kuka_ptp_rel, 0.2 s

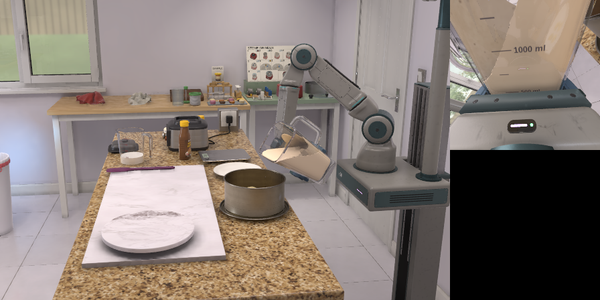R joints 26 44 15 132 58 83 65, 349 136 134, -27 96 -2, 55 14 -82, 105. Torso joints 598. Base. Camera 877 1782 669, -13 -95 -27, -99 13 -1

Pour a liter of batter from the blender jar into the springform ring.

GRIP(94.9)
